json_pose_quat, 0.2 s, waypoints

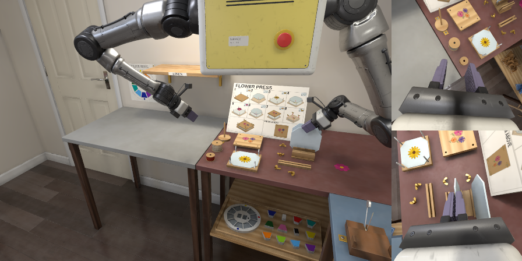R 350 -260 142, 17 69 -71, 98 -22 3, 2. L 242 266 228, 45 -54 -71, -77 -64 0, 40. Base. Camera -744 14 633, 88 21 -43, 21 -98 -5
{"right": {"position": [0.350, -0.260, 0.142], "rotation": [0.230, -0.717, -0.582, -0.306], "gripper": 0.002}, "left": {"position": [0.242, 0.266, 0.228], "rotation": [0.161, 0.838, -0.391, 0.346], "gripper": 0.040}, "base": [0.000, 0.000, 0.000]}

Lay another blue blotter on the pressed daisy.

{"right": {"position": [0.350, -0.260, 0.149], "rotation": [0.229, -0.714, -0.588, -0.305], "gripper": 0.000}, "left": {"rotation": [0.161, 0.836, -0.392, 0.347]}, "base": [0.000, -0.001, -0.001]}
